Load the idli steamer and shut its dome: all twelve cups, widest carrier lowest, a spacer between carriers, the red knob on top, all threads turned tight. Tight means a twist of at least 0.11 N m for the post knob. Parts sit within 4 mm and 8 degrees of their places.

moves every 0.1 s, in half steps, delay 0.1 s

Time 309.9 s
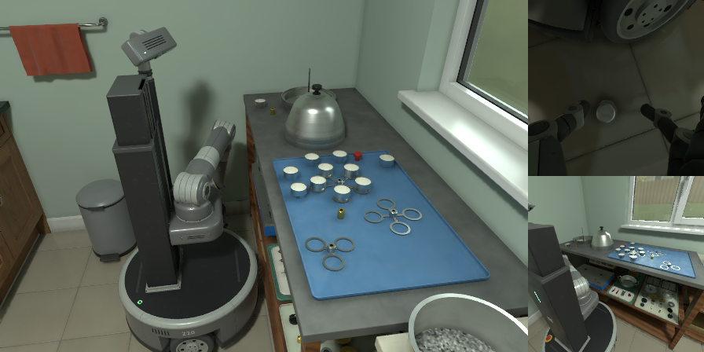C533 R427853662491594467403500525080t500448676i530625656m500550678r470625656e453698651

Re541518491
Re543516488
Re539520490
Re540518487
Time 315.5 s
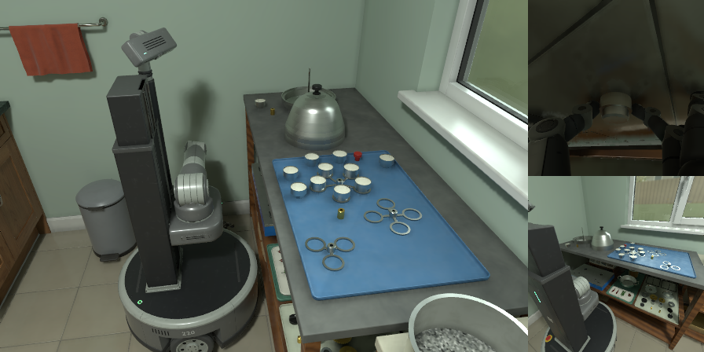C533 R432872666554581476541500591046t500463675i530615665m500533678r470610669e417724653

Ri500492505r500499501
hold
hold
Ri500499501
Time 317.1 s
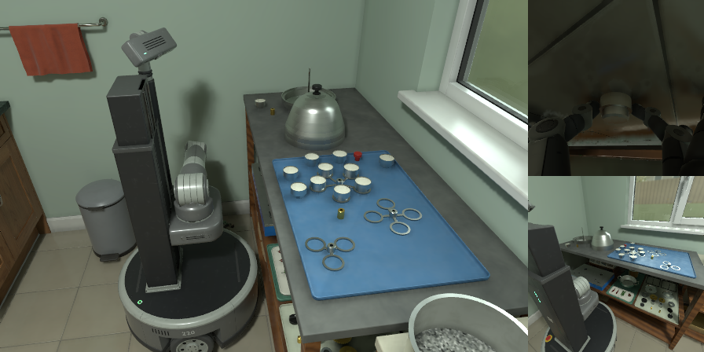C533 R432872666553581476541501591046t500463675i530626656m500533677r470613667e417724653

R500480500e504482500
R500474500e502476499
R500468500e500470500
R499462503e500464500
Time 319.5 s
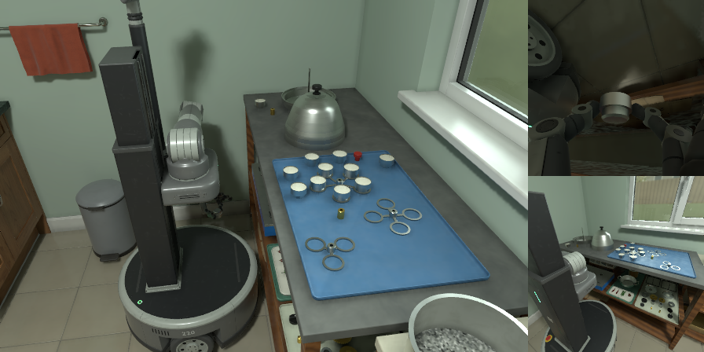C533 R432821666553581476541501591046t500463675i530626656m500533677r470613667e418673654

R500464500e500466500
R500460500e500460500
R500462500e500464500
R500460500e500462500
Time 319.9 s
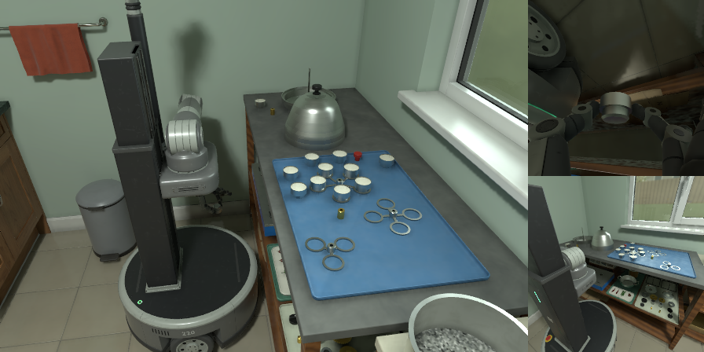C533 R432813666553581476541501591046t500463675i530626656m500533677r470613667e418665654

R500460500e500460500
R500462500e500462500
R500462500e500464500
R500460500e500460500
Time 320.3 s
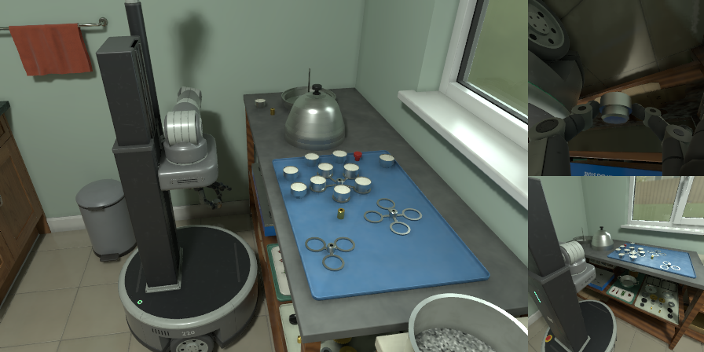C533 R432804666553581476541501591046t500463675i530626656m500533677r470613667e418656654

R500462500e500462500
R500464500e500464500
R500464500e500466500
R500462500e500464500
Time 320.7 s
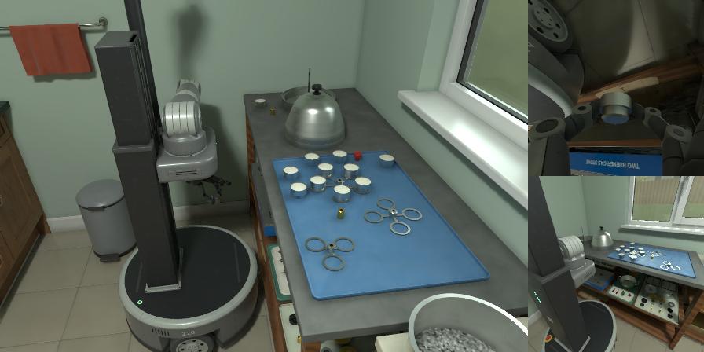C533 R432796666553581476541501591046t500463675i530626656m500533677r470613667e418648654

R500460500e500460500
R499460498e498462501
R500462500e498464501
R500468500e500470500
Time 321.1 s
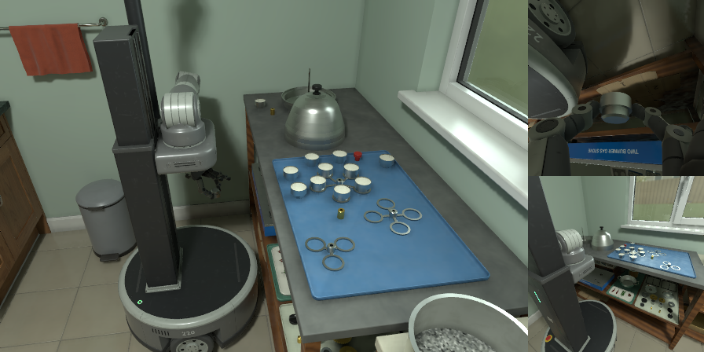C533 R432787666553581476541501591046t500463675i530626656m500533677r470613667e417640654

R500466500e500468500
R500462500e500464500
R500460500e500460500
R500462500e500462500
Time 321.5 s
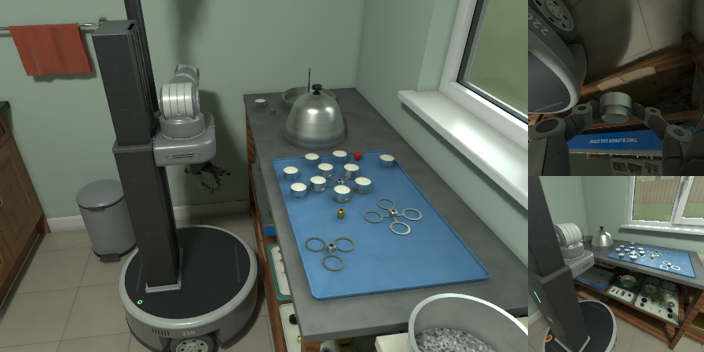C533 R432780666553581476541501591046t500463675i530626656m500533677r470613667e418632654

R500466500e500466500
R500472500e499472498
R499478498e499480498
R500484500
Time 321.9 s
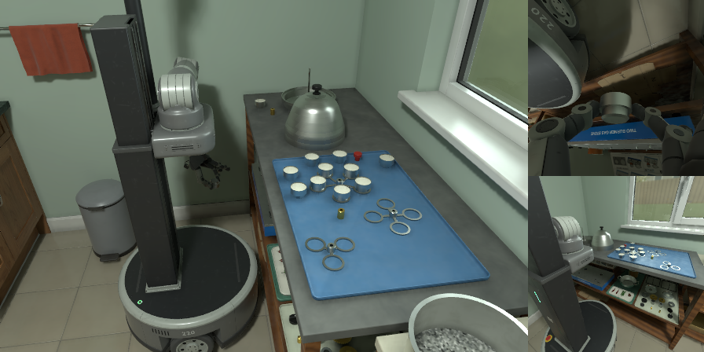C533 R432773666553581475541501591046t500463675i530626656m500533677r470613667e417626653

R500492500
hold
hold
hold
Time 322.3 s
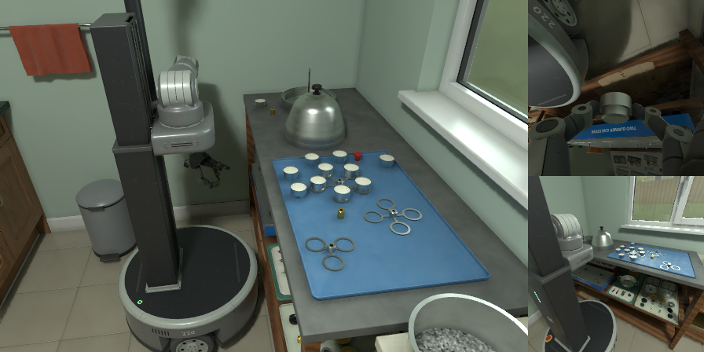C533 R432772666553581476541501591046t500463675i530626656m500533677r470613667e418625654

hold
R500494500e497496499
R500484500e497484499
R500470500e500470500
R500456500e501456502
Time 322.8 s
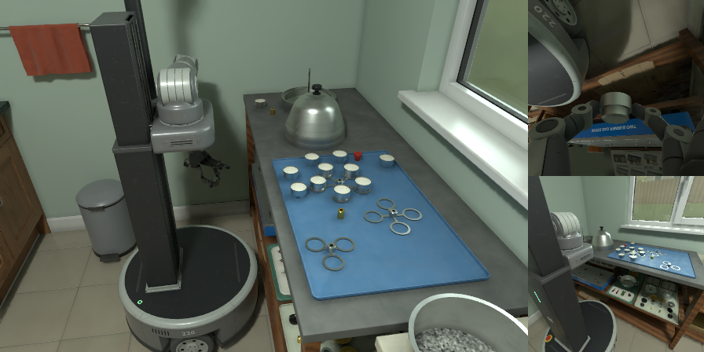C533 R432769666553581475541501591046t500463675i530626656m500533677r470613667e417621653

R498448501e501448502
R499454498e500456500
R499454498e500456500
R500456500e500458500
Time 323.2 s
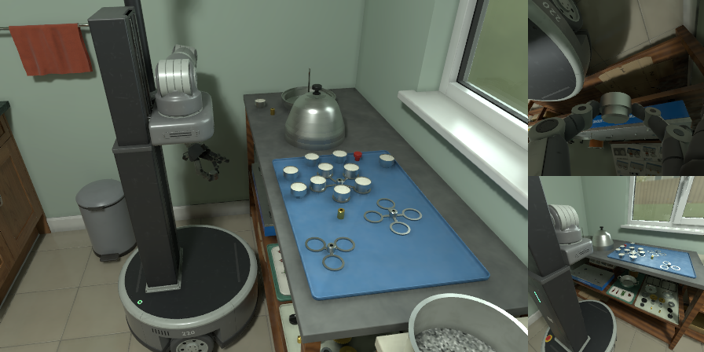C533 R432760666553581476541501591046t500463675i530626656m500533677r470613667e417610654

R500458500e500458500
R502462499e500462500
R500462500e500462500
R500466500e502466499
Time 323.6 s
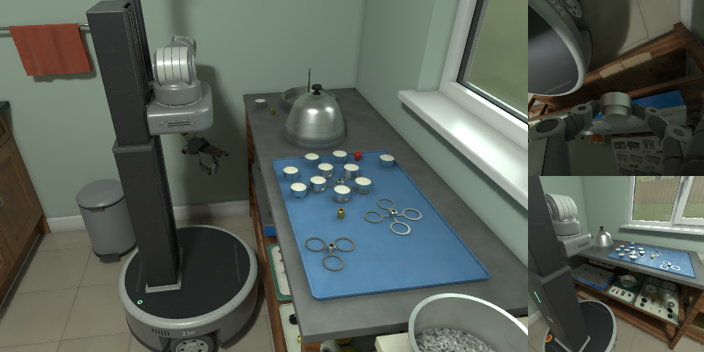C533 R432751666553581476541501591046t500463675i530626656m500533677r470613667e417602654

R500476500e499478498
hold
hold
hold
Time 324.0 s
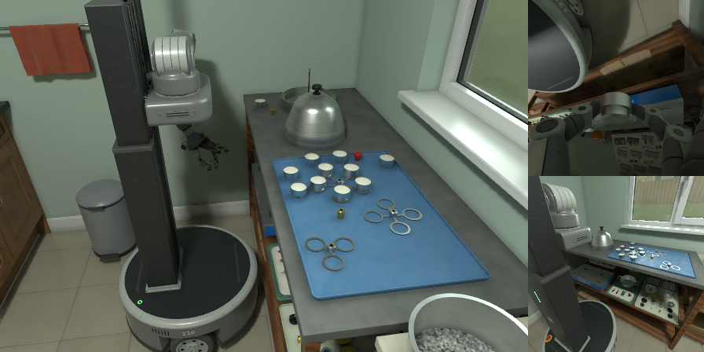C533 R432747666553581475541501591046t500463675i530626656m500533677r470613667e417599653

R500496500
hold
R500490500
R500464500
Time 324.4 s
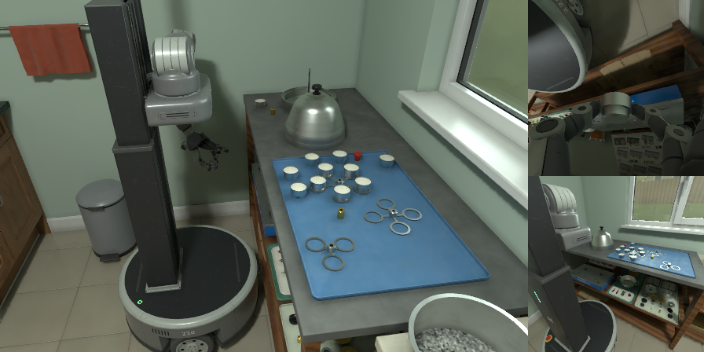C533 R432747666553581475541501591046t500463675i530626656m500533677r470613667e417598654

R500434500502500499500
R497406499
R499390498
R502384499
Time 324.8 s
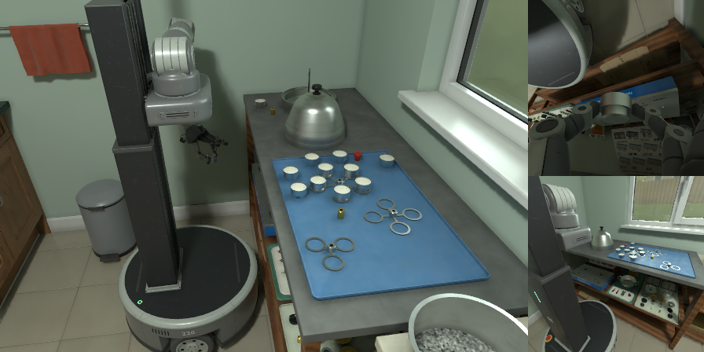C533 R432730666553581477541499591046t500463675i530626656m500533677r470613667e418579654

R504382499e523394487
R504380499499500503500e529392481
R506382498500500504500
R510382498503502507500
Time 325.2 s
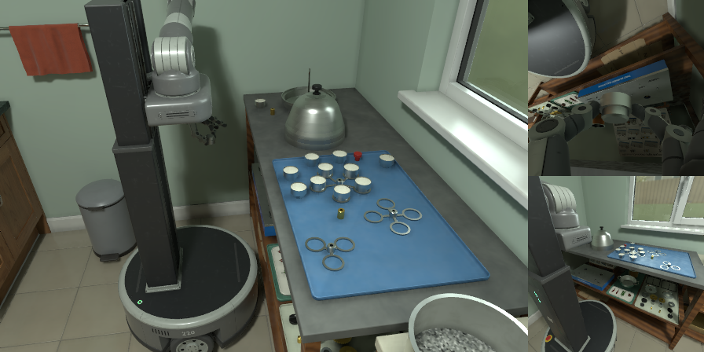C533 R433701666552583478540499592046t500463675i530626656m500533677r470613667e423554650

R512382498504502509500
R518382497504502511500
R522384496505502513500
R529384493506500517500
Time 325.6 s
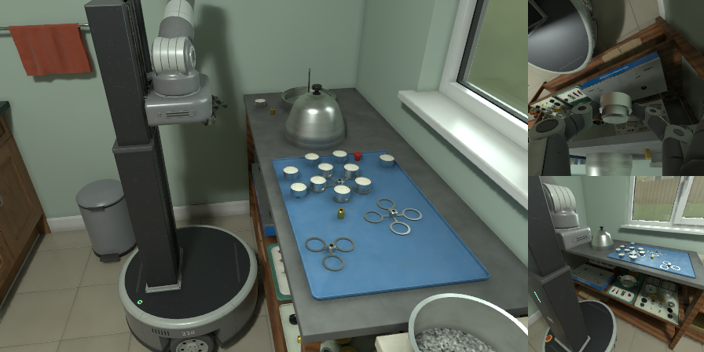C533 R435679666545587481540499591046t500463675i530626656m500533677r470613667e433529637

R538386488506500517500
R551392481507504519500
R560398477507506519500
R570406469507510519500
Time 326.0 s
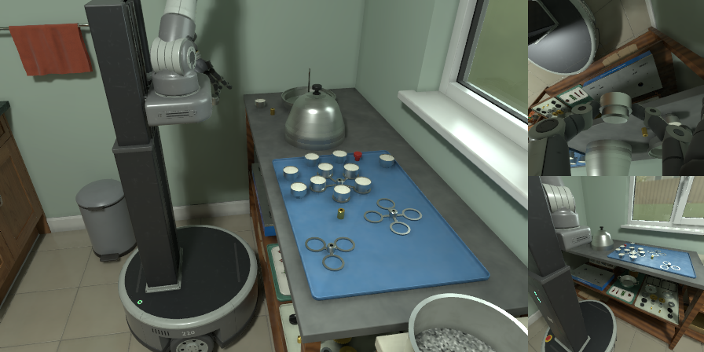C533 R444654662532594487542499591046t500463675i530626656m500533677r470613667e445508614

R576416463508514521500
R582424456508518521500
R588432450509522518500
R588440445510526515500
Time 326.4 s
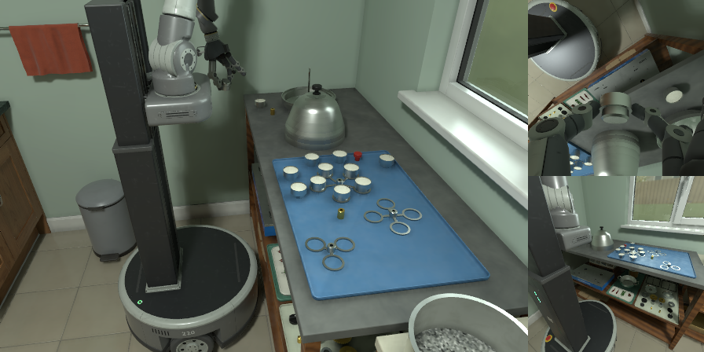C533 R461636654517598491551499586046t500463675i530626656m500533677r470613667e449496589

R588446439509528514500
R588452433509532514500
R585458425509534512500
R581462420507536508500
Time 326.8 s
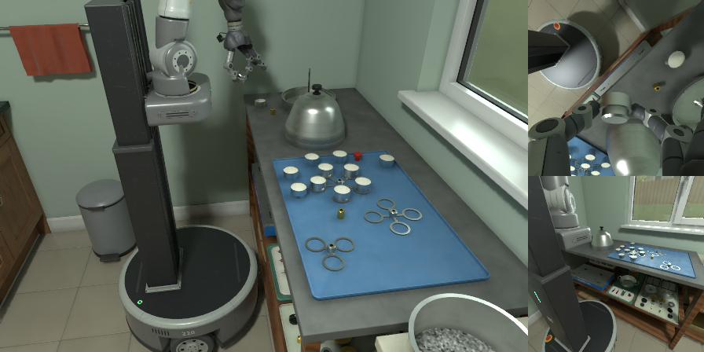C533 R480625640505600496569499572046t500463675i530626656m500533677r470613667e445491573

R577468415506538504500
R571474409503540503500
R567478404501540502500
R563484401500542500500
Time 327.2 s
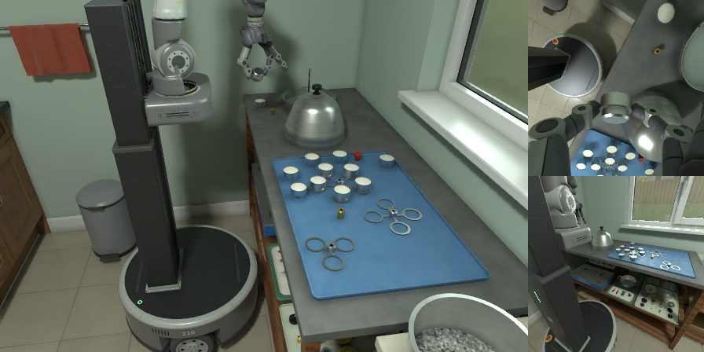C533 R497618621500600501587499549046t500463675i530626656m500533677r470613667e439489565

R561488400497542499500
R555494396497542499500
R552498393498542501500
R547502392498542501500
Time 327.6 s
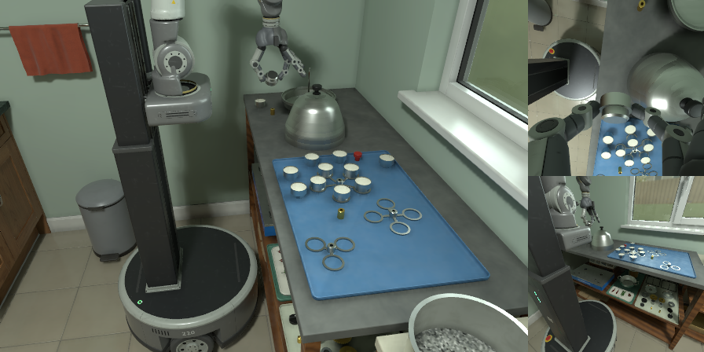C533 R511616596500600501599500514046t500463675i530626656m500533677r470613667e439489562

R545506391499542498500
R540512391501540497500
R537514388504540499500
R534518387510538498500
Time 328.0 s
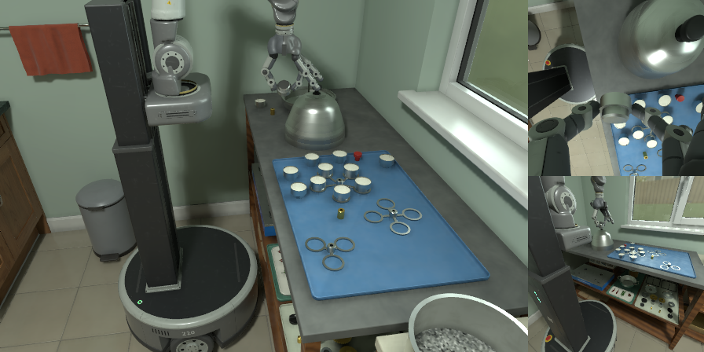C533 R521619571501600503598500483046t500463675i530626656m500533677r470613667e442489559

R532520387515534494500
R529522384520532490500
R525524384524530489500
R523528385525528488500
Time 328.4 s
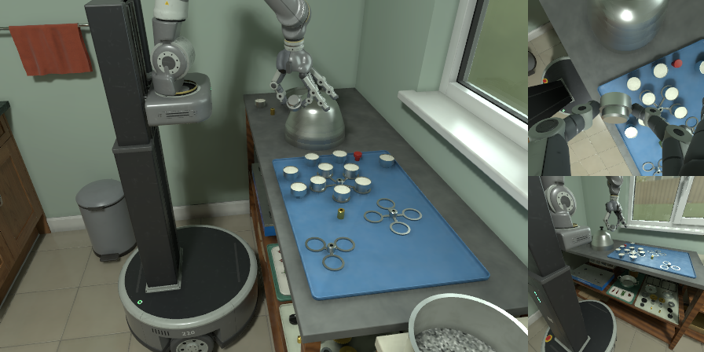C533 R527624547508598518591500459046t500463675i530626656m500533677r470613667e450491554

R523528385526524484500
R521530385527522481500
R518530384529518481500
R521532385529512481500
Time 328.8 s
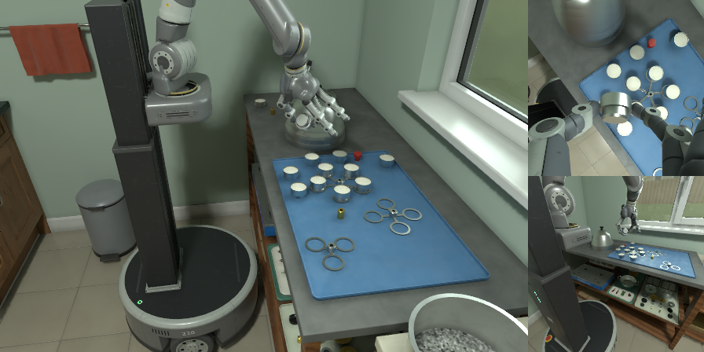C533 R532629525522592533584500445046t500463675i530626656m500533677r470613667e463496540

R521536385526508479500e550556389
R520538388525504480500
R519540390523502481500
R521546392520502484500
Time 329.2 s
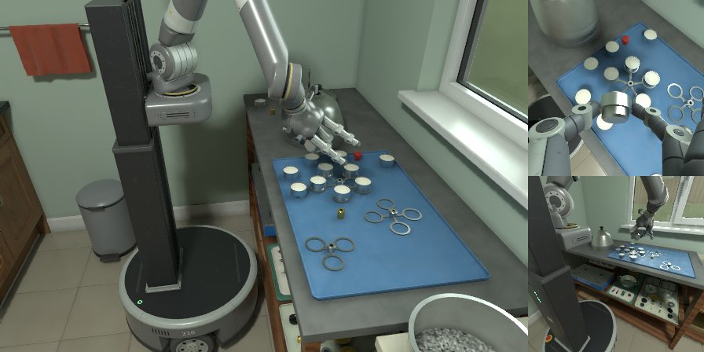C533 R537637500536579549581500441046t500463675i530626656m500533677r470613667e474511515

R521552396517500487500
R520558400513500489500
R519566409508502493500
R519570425503502497500
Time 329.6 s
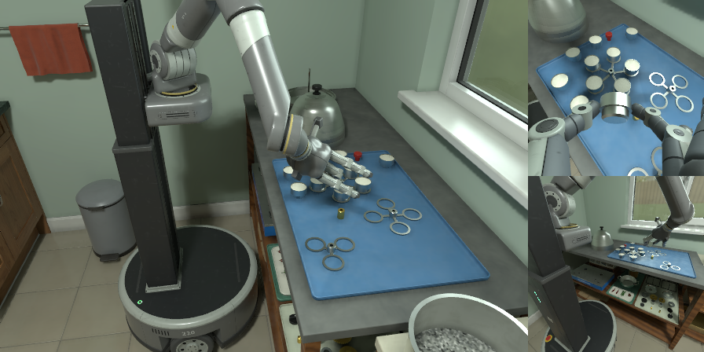C533 R542651474543569559581500441046t500463675i530626656m500533677r470613667e479532494

R515568439
R511556455
R508546471
R504542488
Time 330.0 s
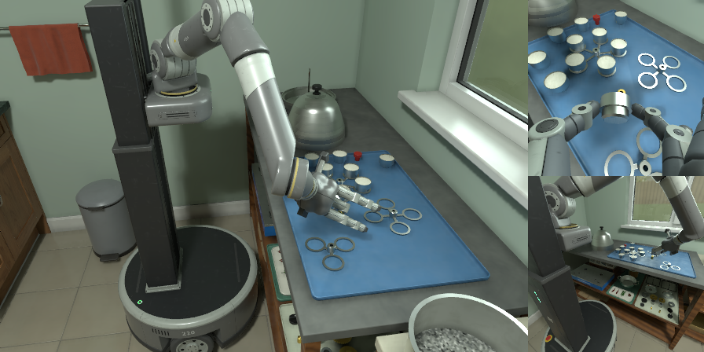C533 R545663464543568559581500441046t500463675i530626656m500533677r470613667e481548485

R501540497
R501532502
R501524502
R501516502
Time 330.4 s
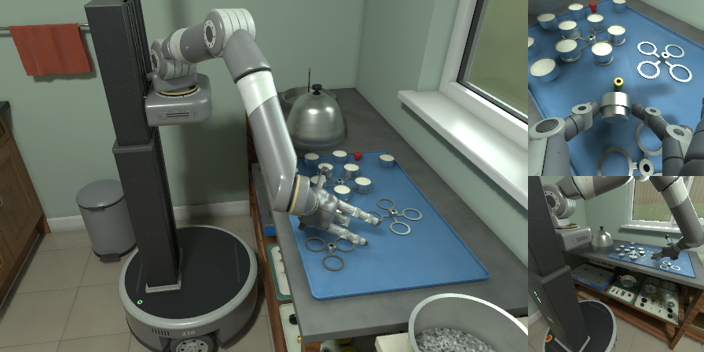C533 R545671463543568559581500441046t500463675i530626656m500533677r470613667e482553483

R500510500
hold
hold
R501502502t500510498i500498502m500484496r500502498
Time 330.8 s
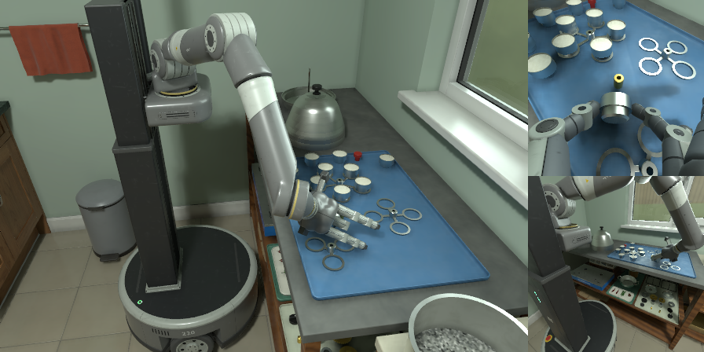C533 R545673463543569559581500441046t500463675i530626656m500533677r470613667e482554483

R501504502502500499500t500505499i500499501m500493498r500501499
Rt500499500i500500499m500501500r500501500
Rt500498500i500501499m500502500r500502499
R501496502t500497500m500502500
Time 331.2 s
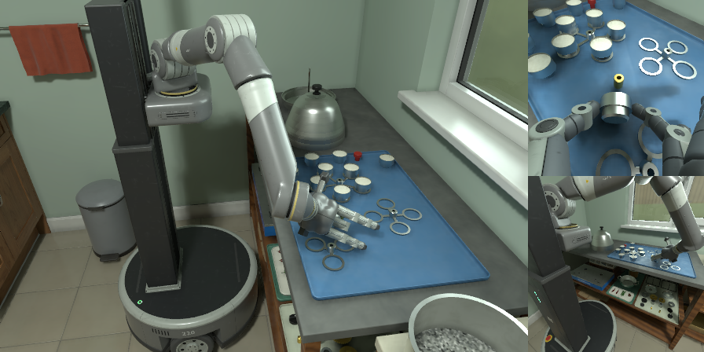C533 R545673463543568559581500441049t500462676i530625656m500535678r470611668e482555482

R501492502496500501500t500496500m500503500
R501486502486500509500t500490500m500510500r500505496
R501482504477500517500t500490500i500499501m500511500r500508494
R504484505472500521500r500509492
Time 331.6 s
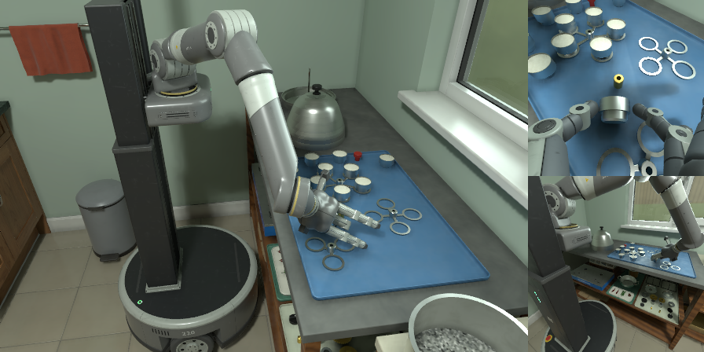C533 R545671463540574554580500441061t500456676i530626655m500541678r470615665e485548488

R504490505470498522500i500499501r500507494
R504492505468498523500r500505496
R505492507469500525500r500503497
R505494507471500524500
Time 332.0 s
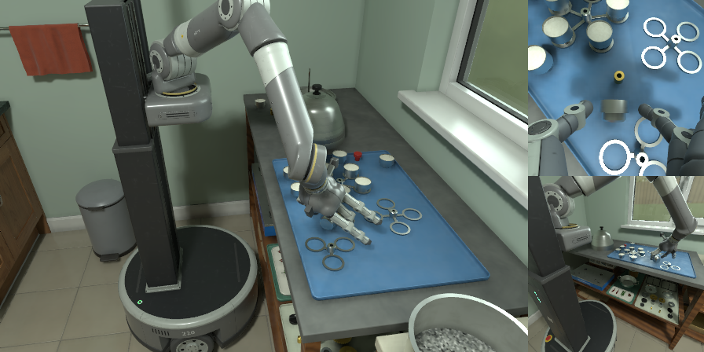C533 R546669464527590536581499441072t500451676i530625656m500547678r470624658e493537502

R505496507470500522500r500501499
R504496505470498522500
R505496507469498525500
R505498507469500525500
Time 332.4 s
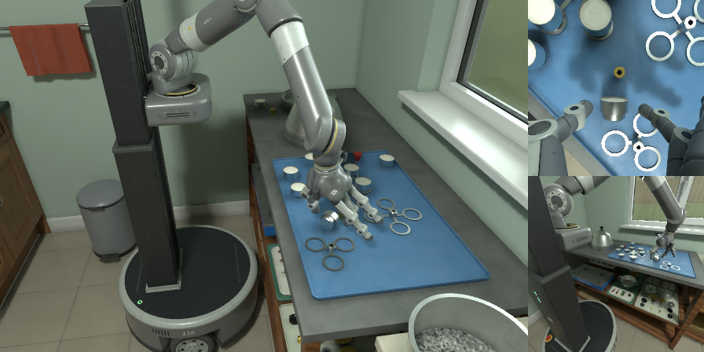C533 R546669465511598515581500441073t500451676i530625656m500547678r470625657e501534519

R505500507470500522500
R505500507470500522500
R505502507469498525500e551532596
R505502507469498525500e549542597
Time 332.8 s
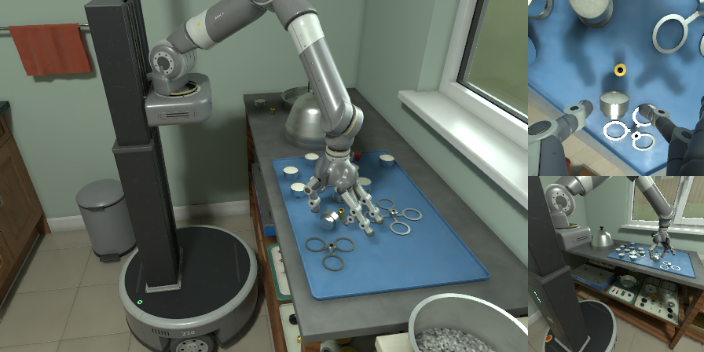C533 R547668465495600492581500441073t500451676i530625656m500547678r470625657e511537537

R505502507469500525500
R502504506468500523500
R504504505468500523500
R505504507469500525500
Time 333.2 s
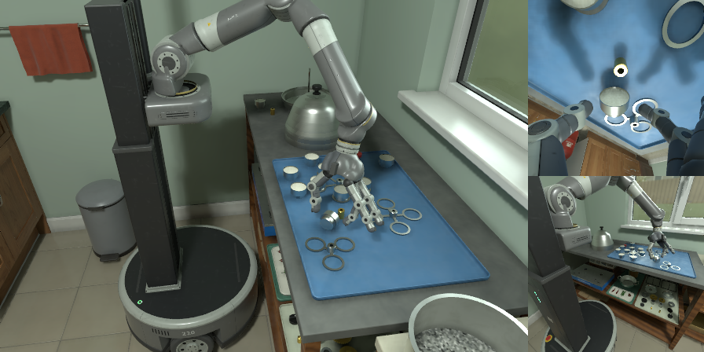C533 R547669466478593470581499441073t500451676i530625657m500547678r470625657e519548556

R505504507471498524500
R504504505471498524500
R501504504470500522500
R501504504482500513500
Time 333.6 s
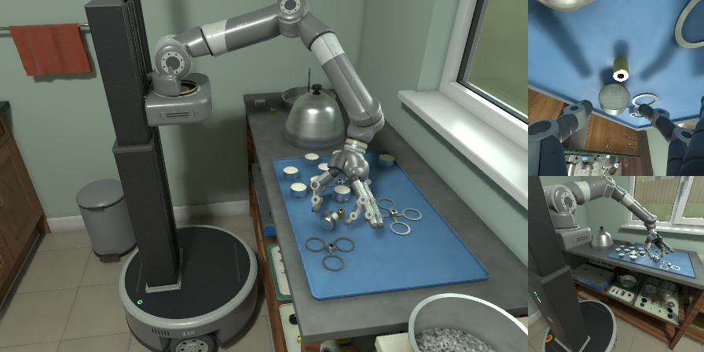C533 R548669467464579450581500441073t500451676i530625657m500547678r470625657e523565571

hold
hold
hold
hold
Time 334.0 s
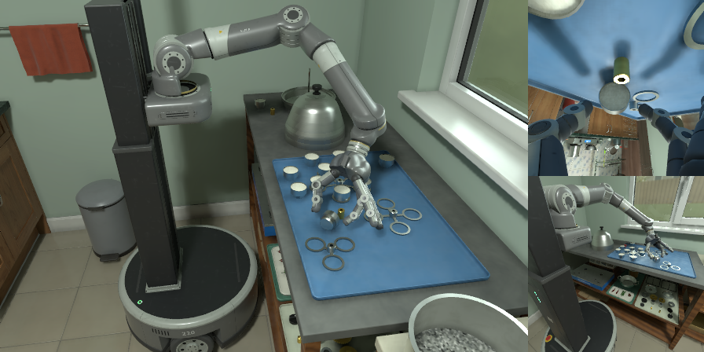C533 R548669467461575446581500441073t500451676i530625657m500547678r470625657e524567572

hold
R500508500t500509500m500492500
R499518503t500512500m500488500
R499520503t500512500m500488500
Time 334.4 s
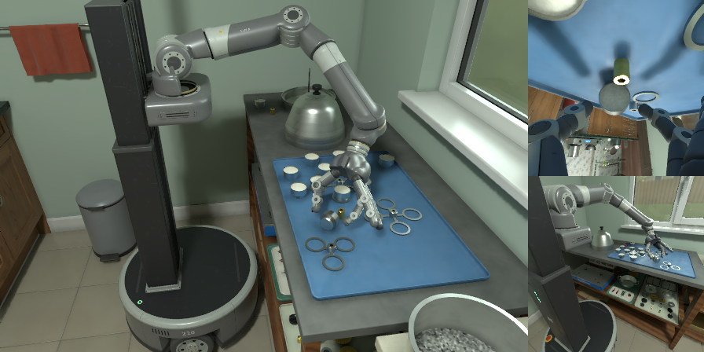C533 R548670467461575446581500441066t500454676i530625657m500543678r470625657e524568572

R500516500t500511500m500489500
R500510500t500503500i500498501m500496500r500499501
Rt500506499i500493506m500490498r500494505
R498502501t500510497i500493506m500483495r500493506
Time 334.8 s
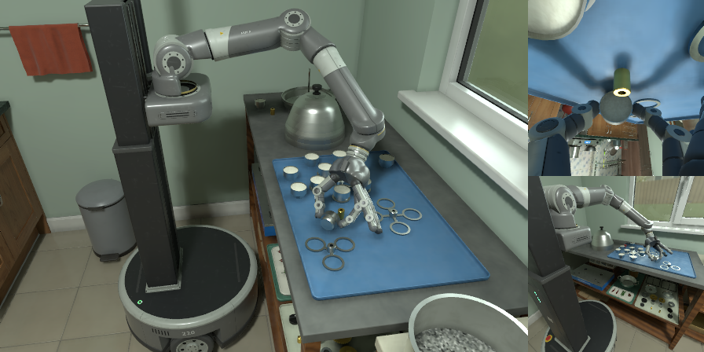C533 R548673467461575446581500441048t500463676i530623658m500534678r470624657e524570572

Rt500511497i500492506r500492506
Rt500512497i500492506m500482495r500492506
Ri500492506r500492506
Ri500492505r500492505
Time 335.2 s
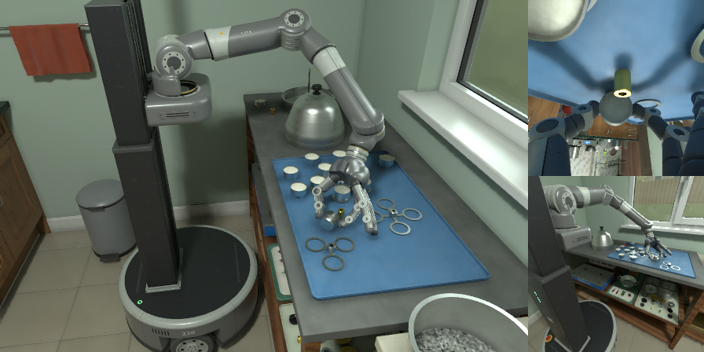C533 R548673467461575446581500441046t500464675i530614665m500533677r470615665e524570572

Ri500492505r500492505
Ri500492505r500492505
Ri500492505r500492505
Ri500507496r500507496
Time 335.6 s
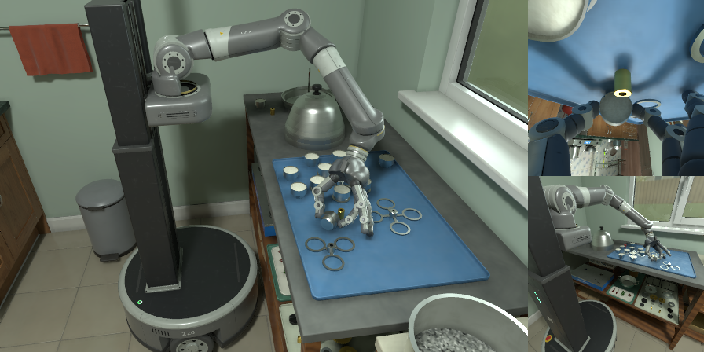C533 R548673467461575446581500441046t500464675i530603672m500533677r470604672e524570572

Ri500507496r500507495
Ri500507495r500507495
Ri500507495r500507495
Ri500507495r500507495
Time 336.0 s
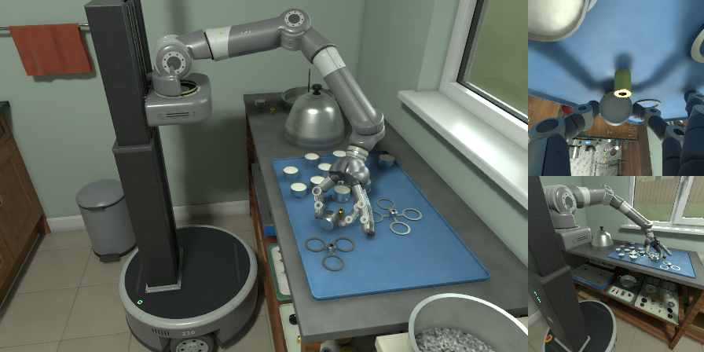C533 R548673467461575446581500441046t500464675i530610668m500533677r470610667e524570572

Ri500507495r500507495
Ri500507495r500507495
Ri500507495r500507495
hold
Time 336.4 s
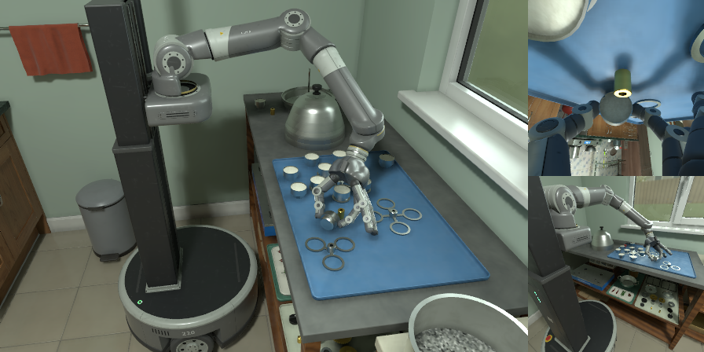C533 R548673467461575446581500441046t500464675i530620661m500533677r470620661e524570572

hold
R500488500
R500476500
R499472498507500495500
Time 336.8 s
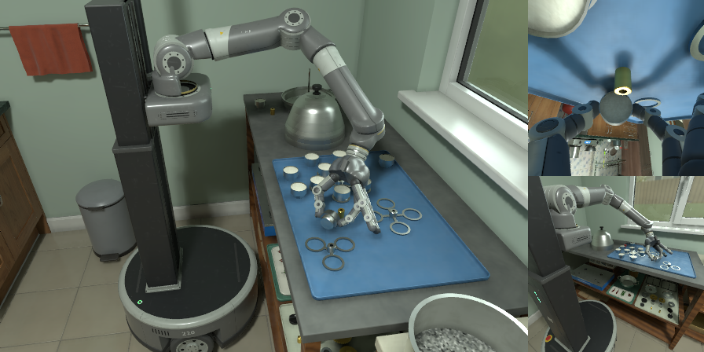C533 R548671467461575446581500441046t500464675i530622660m500533677r470623658e524568572

R501474497513500489500
R502472495518500485500
R505470496522500483500
R508470499523502483500
